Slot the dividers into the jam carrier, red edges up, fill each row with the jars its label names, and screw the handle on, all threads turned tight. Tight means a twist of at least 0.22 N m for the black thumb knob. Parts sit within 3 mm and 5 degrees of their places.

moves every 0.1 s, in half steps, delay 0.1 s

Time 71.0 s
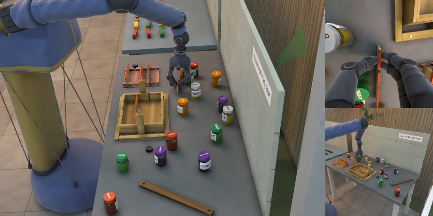C535 R506784702490600501402490519001t500489676i515511678m485512678e454637631

Ri500487494m500485494
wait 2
R497480501500498500500
R494458495
R483440474498496499500
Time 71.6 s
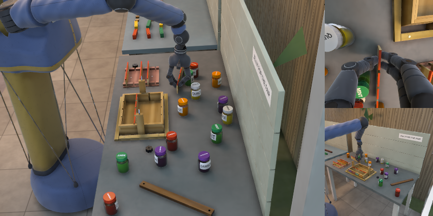C535 R506781701491600501402490518000t500489676i515511677m485512678e454636631

R472434451
R464440432500494500500e450448441
R455456417502492501500e445456434
R451470411501494503500e443474424
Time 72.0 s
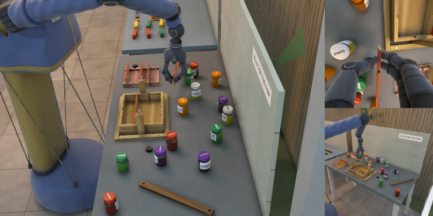C535 R500768689491600500401491514000t500489676i515511677m485512678e446626621

R450478410499494502500e442508411
R450484408499494502500e440514412
R450490408499494502500e436506419
R450492408500494500500e432522415
